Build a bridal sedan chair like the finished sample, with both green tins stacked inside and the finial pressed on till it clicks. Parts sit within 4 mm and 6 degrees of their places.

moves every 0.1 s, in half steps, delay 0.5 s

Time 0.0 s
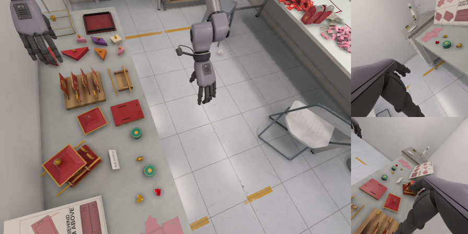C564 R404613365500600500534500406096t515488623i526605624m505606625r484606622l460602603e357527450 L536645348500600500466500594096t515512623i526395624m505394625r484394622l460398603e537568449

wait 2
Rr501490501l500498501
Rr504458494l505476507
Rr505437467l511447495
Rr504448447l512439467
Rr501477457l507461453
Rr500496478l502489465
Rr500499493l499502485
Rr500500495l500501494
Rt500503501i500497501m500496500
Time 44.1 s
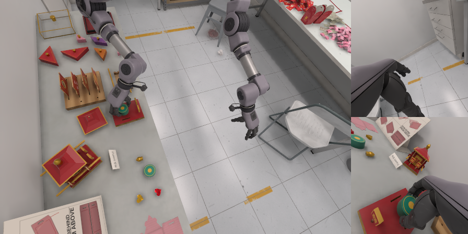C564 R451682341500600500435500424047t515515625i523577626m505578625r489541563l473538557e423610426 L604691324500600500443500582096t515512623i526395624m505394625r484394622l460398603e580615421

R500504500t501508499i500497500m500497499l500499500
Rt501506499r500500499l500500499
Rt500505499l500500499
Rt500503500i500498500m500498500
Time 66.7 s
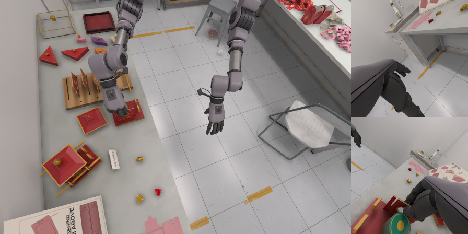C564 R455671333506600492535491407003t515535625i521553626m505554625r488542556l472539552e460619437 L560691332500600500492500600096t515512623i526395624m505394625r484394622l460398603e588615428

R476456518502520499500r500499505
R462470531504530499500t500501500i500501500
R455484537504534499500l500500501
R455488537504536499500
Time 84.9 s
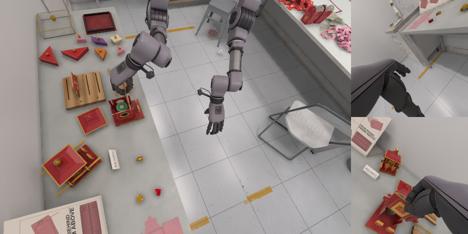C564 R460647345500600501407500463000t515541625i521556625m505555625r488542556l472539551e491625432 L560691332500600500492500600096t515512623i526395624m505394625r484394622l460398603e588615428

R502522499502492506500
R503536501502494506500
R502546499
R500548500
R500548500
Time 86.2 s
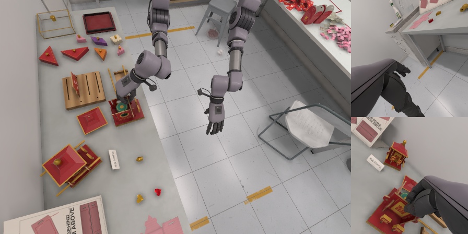C564 R460667345496600502409498459000t515541625i521556625m505555625r488542556l472539551e492627436 L560691332500600500492500600096t515512623i526395624m505394625r484394622l460398603e588615428

Rt501509497i500495499m500495498l500501500
Rt500503499i500498499m500498499
Rt500499500i500501500m500501500l500499500
Rl500499500
Rt500499500i500501500m500501500
R500498500i500501500m500501500
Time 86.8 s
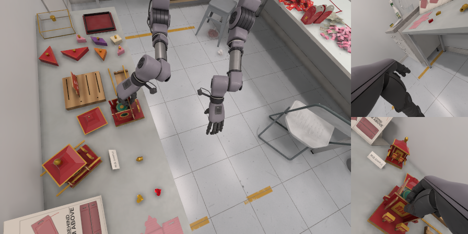C564 R460671345496600502409497459002t514540625i521557625m505556625r488542556l472539551e493627436 L560691332500600500492500600096t515512623i526395624m505394625r484394622l460398603e588615428

Rt500497500i500503500m500503500
R498496501t500492500i501506500m500506500r500499503l500499502
R490476503t501489500i501509500m500509500r500498506l500499505
R480456509t501489500i501510500m500510500r500498508l500498505
R448458521499500498500m500506500l500499505
R417472535499502498500i500503500r500500504l500500504
R397488546499504498500i500499500
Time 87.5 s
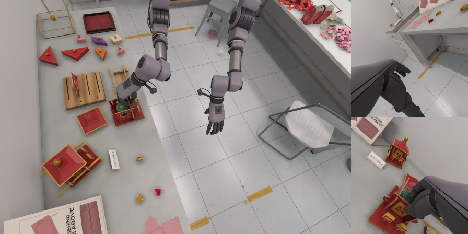C564 R460670345496600502409497459009t514536625i522560625m505560625r488542556l473539552e493627436 L560691332500600500492500600096t515512623i526395624m505394625r484394622l460398603e588615428

R393494545i500499500r500500502
R398498543500504500500
R396498544500504500500
R398500543499502498500
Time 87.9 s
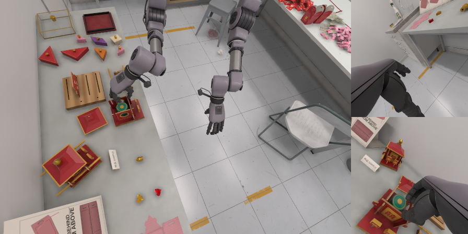C564 R450663349497600501408498460028t515526625i523570625m505568625r489540564l473537558e483628440 L560691332500600500492500600096t515512623i526395624m505394625r484394622l460398603e588615428

R398502543499502498500
R394506544500504500500
R396508544500504500500
R398512543499504498500
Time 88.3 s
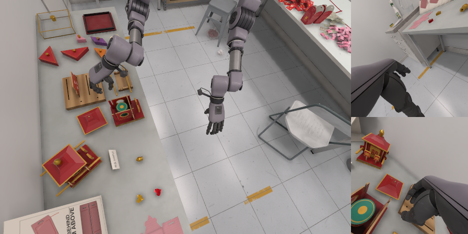C564 R427662359498600501407499462028t515525625i522569625m505568625r489540566l473538559e461624450 L560691332500600500492500600096t515512623i526395624m505394625r484394622l460398603e588615428

R402514542
R421514534
R443512525498502501500
R470506512
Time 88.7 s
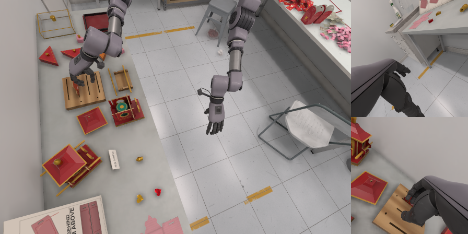C564 R408663367499600501407499464028t515525625i522569625m505568625r489540566l473538559e446617457 L560691332500600500492500600096t515512623i526395624m505394625r484394622l460398603e588615428

hold
hold
hold
R502516499t500503500i500499500m500498500
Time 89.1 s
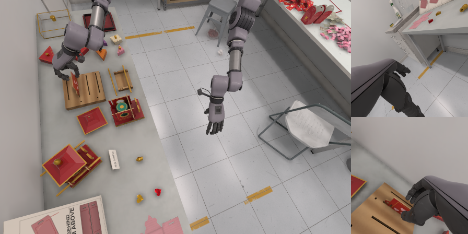C564 R389666376500600500406500465028t515525625i522569625m505568625r489540566l473538559e433606464 L560691332500600500492500600096t515512623i526395624m505394625r484394622l460398603e588615428

R502532499t500506500i500495500m500495500
R502538499t500506500m500495500
R500532500t500506500i500495500m500495500
R499518498t500506500i500495500m500495500
Rt500506500i500495500m500495500
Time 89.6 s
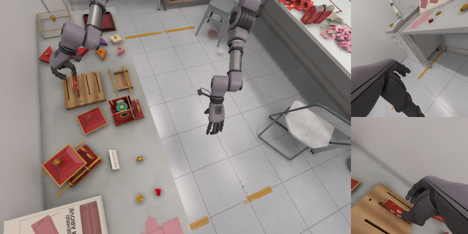C564 R387666376500600500406500466028t515526625i522569625m505568625r489540566l473538559e432605464 L560691332500600500492500600096t515512623i526395624m505394625r484394622l460398603e588615428

Rt500506500i500495500m500494500
Rt500506500i500495500m500494500
Rt500506500i500495500m500494500
Ri499495500m500494500
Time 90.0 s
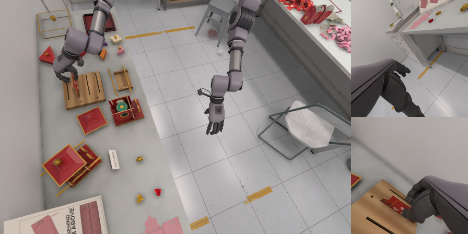C564 R387674376500600500406500466016t515532625i522563625m505563626r489540566l473538559e437609462 L560691332500600500492500600096t515512623i526395624m505394625r484394622l460398603e588615428

Rt500502499i499494500m500499499
R501496502t500507497i500498499m500497498
R503476501t501512496i500497498m500496497r500500498l500500498
R505452496t502516494i500496497m500493497r500500497
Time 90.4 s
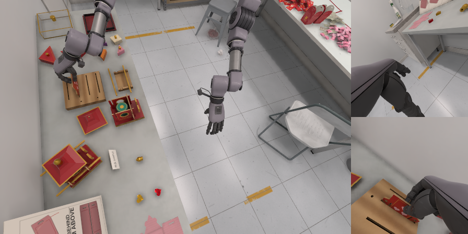C564 R387674376500600500406500466003t515539625i521557625m505556626r489540566l473538559e437609462 L560691332500600500492500600096t515512623i526395624m505394625r484394622l460398603e588615428

R523432480l500500497
R544424467502498499500t501513496i499494498r500500497
R559418460i499492497r500500497l500500498
R562420459
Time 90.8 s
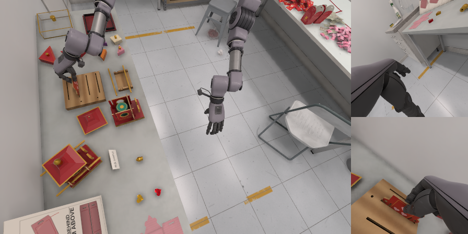C564 R387673376500600500406500466001t515539625i521555626m505555626r489540566l473538559e435608463 L560691332500600500492500600096t515512623i526395624m505394625r484394622l460398603e588615428

R567430453r500500497l500500498
R575448447499498498500
R584472442r500501497l500501498
R592492439500498500500
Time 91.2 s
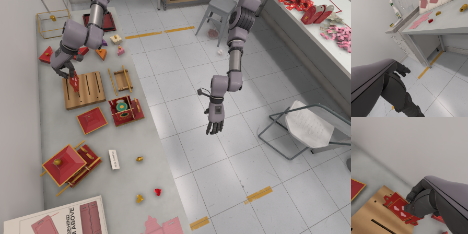C564 R394658372500600500406500466000t515541625i521556626m505554626r489540562l473538556e432604461 L560691332500600500492500600096t515512623i526395624m505394625r484394622l460398603e588615428

R595502436r500501498l500501498
R595506436502498499500
R591510437
R584514442500498500500r500501499l500501499
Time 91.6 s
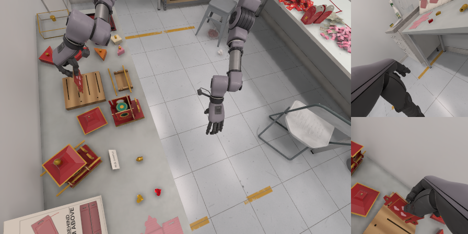C564 R408645361500600500406500465000t515541625i521556625m505554626r489540559l473538554e442612450 L560691332500600500492500600096t515512623i526395624m505394625r484394622l460398603e588615428

R568512455
R545508469
R524504482
R512502492
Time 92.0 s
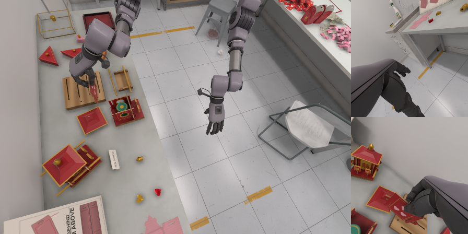C564 R428645348500600501407501464000t515541625i521556625m505554626r488541557l473539552e465620433 L560691332500600500492500600096t515512623i526395624m505394625r484394622l460398603e588615428

R505502496
hold
R500500500
hold
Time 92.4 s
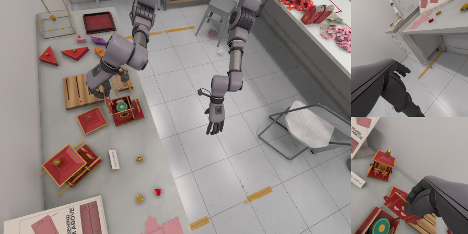C564 R441647339500600501407501463000t515541625i521556625m505554626r488542556l472540551e476620427 L560691332500600500492500600096t515512623i526395624m505394625r484394622l460398603e588615428

R500500500
hold
hold
hold
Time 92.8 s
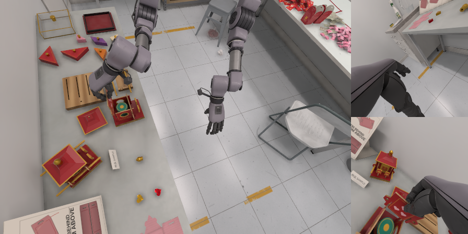C564 R442648338500600500407500463000t515541625i521556625m505554626r488542556l472540551e478620426 L560691332500600500492500600096t515512623i526395624m505394625r484394622l460398603e588615428

R502504499501492504500
R504510499502486508500
R502516499502488508500
R502520499500492506500
R500536500
R501552502500498500500
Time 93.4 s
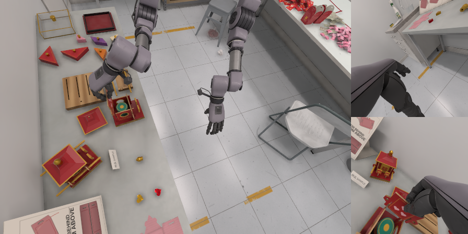C564 R442648338500600500407500463000t515541625i521556625m505554626r488542556l472540551e478620426 L560691332500600500492500600096t515512623i526395624m505394625r484394622l460398603e588615428

R501550502
R500540500
R499544498
R500550500
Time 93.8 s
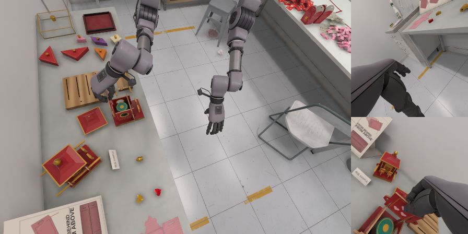C564 R443651338495600501411496455000t515541625i521556625m505554626r488542556l472540551e479621428 L560691332500600500492500600096t515512623i526395624m505394625r484394622l460398603e588615428

R501548502
R500536500
R500520500
hold
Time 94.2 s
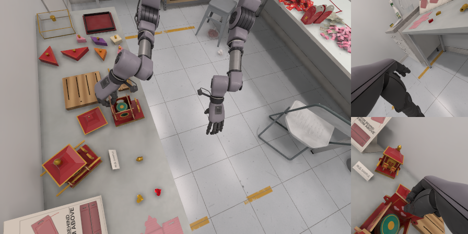C564 R443662338495600502411496455000t515541625i521556625m505554626r488542556l472540551e480622429 L560691332500600500492500600096t515512623i526395624m505394625r484394622l460398603e588615428

hold
Rt501510497i500495498m500495498
R502498499t500503499i500498499m500498499
Rt500499500i500501500m500501500
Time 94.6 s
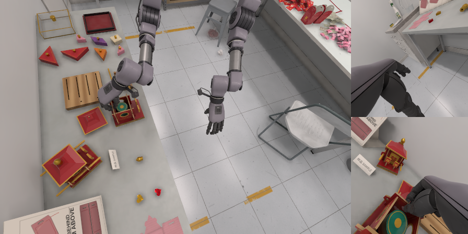C564 R443671338495600501411496455000t515541625i521556625m505554626r488542556l472540551e481623429 L560691332500600500492500600096t515512623i526395624m505394625r484394622l460398603e588615428

hold
Rt500499500i500501500m500501500
Ri500501500m500501500
Rt500497500i500503500m500503500
R498496501t500493499i501506500m500506499r500499503l500499502
R500476506t500491499i501509500m500508499r500499505l500499504
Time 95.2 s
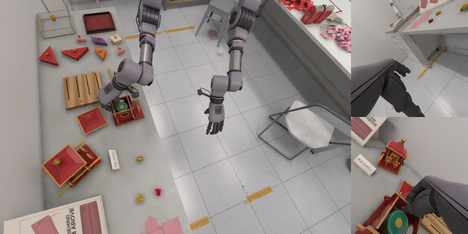C564 R443671338495600501411496455001t515540625i521556625m505555626r488542556l472540551e481623429 L560691332500600500492500600096t515512623i526395624m505394625r484394622l460398603e588615428

R499458517t500489500i501510500m500510500r500499506l500499504
R497460549t500489500i501511500m500510500r500499506l500499505
R497472583500504500500t500489500i501510500m500510500r500499505l500499504
R497486604499506498500l500499503
R496496606i500502500
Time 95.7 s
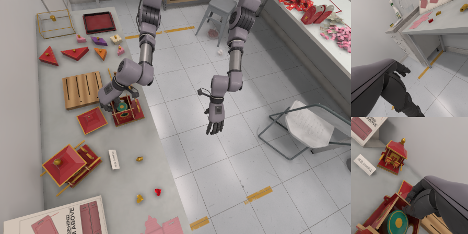C564 R443670338495600501411496455008t515536625i522560625m505559626r488542556l472540552e481623429 L560691332500600500492500600096t515512623i526395624m505394625r484394622l460398603e588615428

R494500607501504497500i500499500r500500501l500500501
R496500604501506497500
R497500604501506497500
R497504602501506497500
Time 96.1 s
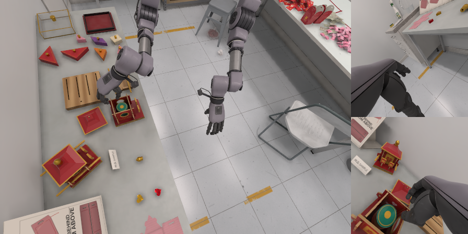C564 R442663348495600501410496456034t515523625i523573625m505571625r489540564l473538558e478626439 L560691331500600500492500600096t515512623i526395624m505394625r484394622l460398603e588615428

R496512604501506496500
R496524600
R497540595499504498500
R496554587499504498500
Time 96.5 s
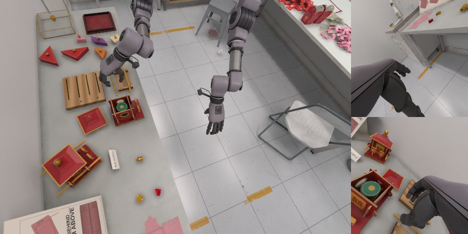C564 R442662370496600501409497459040t515519624i523575625m505574625r489540566l473538559e470629461 L560691332500600500492500600096t515512623i526395624m505394625r484394622l460398603e588615428

R497562583499504498500
R497562576501504497500
R499552563
R498538547500502500500
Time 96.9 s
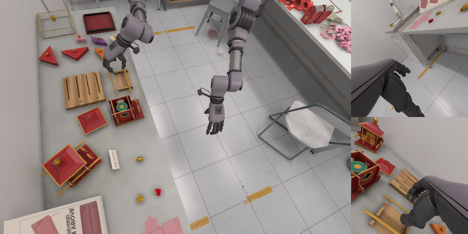C564 R442665395498600500407499462040t515519624i523574625m505574625r489540566l473538559e460624489 L560691332500600500492500600096t515512623i526395624m505394625r484394622l460398603e588615428

R499520523
R500508506
hold
hold
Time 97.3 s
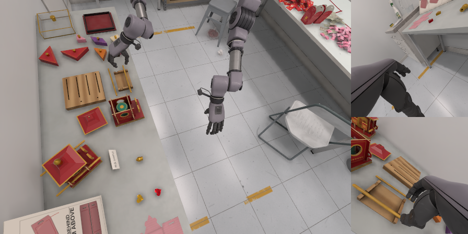C564 R441677410500600500406500465040t515519624i523574625m505574625r489540566l473538559e460619501 L560692332500600500492500600096t515512623i526395624m505394625r484394622l460398603e588615428

R499516498t500502500i500498500m500498500
R499534498t500506500i500495500m500495500
R501538497m500495500
R500532500t500505500i500495500m500495500
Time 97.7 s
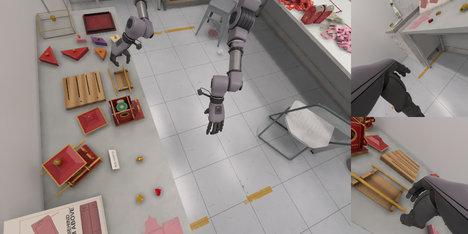C564 R441682416500600500406500466040t515519625i523574625m505574625r489540566l473538559e462618506 L560691332500600500492500600096t515512623i526395624m505394625r484394622l460398603e588615428

R500518500t500505500i499495500m500495500
Rt500504500i500495500m500495500
Rt500505500i499495500m500495500
Rt500505500i499494500m500495500
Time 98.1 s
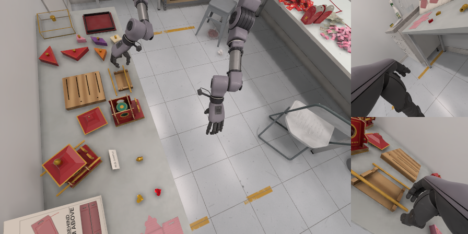C564 R441686416500600500406500466037t515521625i523572625m505572625r489540566l473538559e464619505 L560691332500600500492500600096t515512623i526395624m505394625r484394622l460398603e588615428

Rt500505500i499494500m500495500
Rt500505500i499494500m500495500
Rt500505500i499494500m500495500
Rt500505500i499494500m500495500
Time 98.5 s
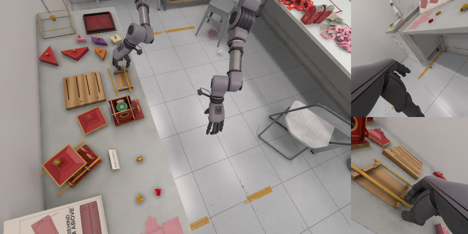C564 R441690416500600500406500466022t515528625i522565625m505565625r489540566l473538559e466620504 L560691332500600500492500600096t515512623i526395624m505394625r484394622l460398603e588615428

Rt500505500i499494500m500495500
Rt500500499i500498500m500494500
Rt500504499i500496499m500498499
Rt501509497i500495498m500498498r500500499l500500499
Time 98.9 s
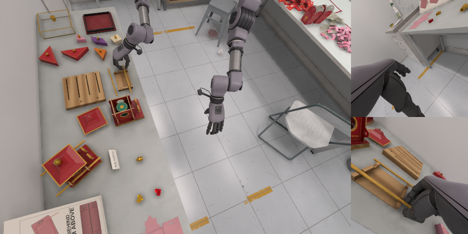C564 R441690416500600500406500466010t515534625i521558626m505559625r489540566l473538559e466620504 L560691332500600500492500600096t515512623i526395624m505394625r484394622l460398603e588615428

Rt502514496i499493497m500497497r500500497l500500497
Rt502514495m500496497
Ri499492497m500495498r500500497
Rt501513496m500495498r500500497l500500498
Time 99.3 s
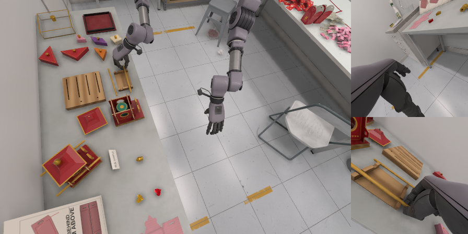C564 R441690416500600500406500466005t515535625i521555627m505555626r489540566l473538559e466620504 L560691332500600500492500600096t515512623i526395624m505394625r484394622l460398603e588615428

Rt501508498l500498500
hold
hold
Rl500499501
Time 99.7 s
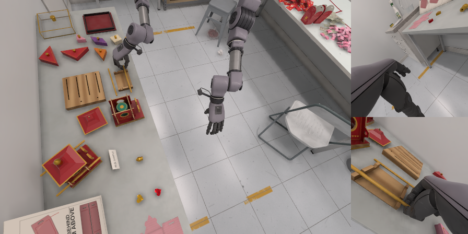C564 R441690416500600500406500466003t515537624i521554626m505555625r489540563l473538557e466620504 L560691332500600500492500600096t515512623i526395624m505394625r484394622l460398603e588615428

hold
Rl500499501
hold
Rl500499501
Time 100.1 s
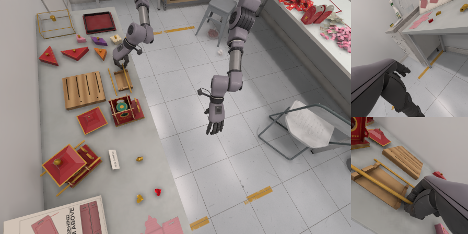C564 R441690416500600500406500466000t515543623i521552625m505551624r489540561l473536556e466620504 L560691332500600500492500600096t515512623i526395624m505394625r484394622l460398603e588615428

hold
Rl500499501
hold
Rl500499501
hold
Rt500495501i500504500m500505502r500500506l499504501
Rt500491501i501507500m500508502l499504501
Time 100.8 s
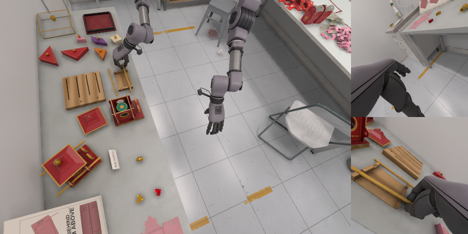C564 R441690416500600500406500466000t515543623i521552625m505551624r489540561l474534559e466620504 L560691332500600500492500600096t515512623i526395624m505394625r484394622l460398603e588615428

Rt500488501i501510500m500511501l499503500
R500498500t500488501i501511500m500511500r500500501
Rt500488500i501511500m500511500
Ri501509500m500508500
Rt500495500
Ri500502500m500502500
R500498500
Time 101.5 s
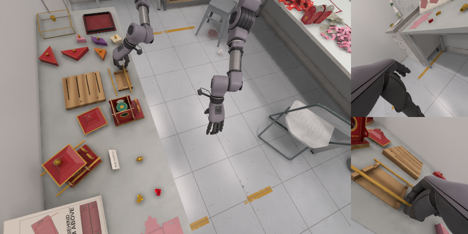C564 R441690416500600500406500466008t515535624i521558625m505559625r489540566l473537560e466620504 L560691332500600500492500600096t515512623i526395624m505394625r484394622l460398603e588615428

R500482500
R500466500
R497462499
R499468498
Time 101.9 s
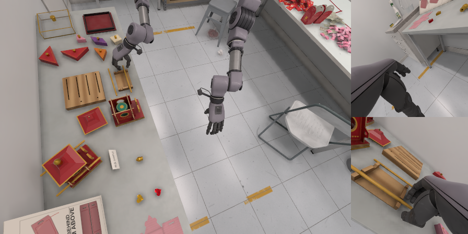C564 R441690416500600500406500466031t515524624i523570625m505570625r489540566l473537559e466620504 L560691332500600500492500600096t515512623i526395624m505394625r484394622l460398603e588615428

R500480500
hold
hold
hold
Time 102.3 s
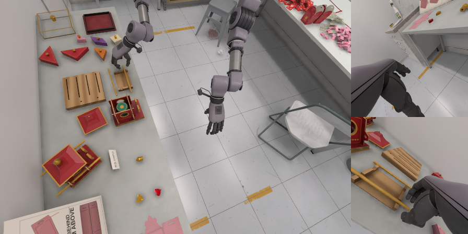C564 R441685416500600500406500466032t515523624i523570625m505570625r489540566l473537559e463619505 L560691332500600500492500600096t515512623i526395624m505394625r484394622l460398603e588615428

hold
Rt500496501i501505502m500496498
Rt500486502i502516503m500483487
Rt500474501i503527501m500474467
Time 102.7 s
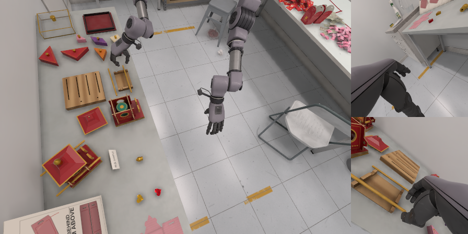C564 R441681416500600500406500466032t515523624i523570625m505570625r489540566l473537559e461618506 L560691332500600500492500600096t515512623i526395624m505394625r484394622l460398603e588615428

Rt500470498i503527498m500480462
Rt500478496i502518496m500491469
Rm500498481
Rt500496499m500499490
hold
Rm500500498
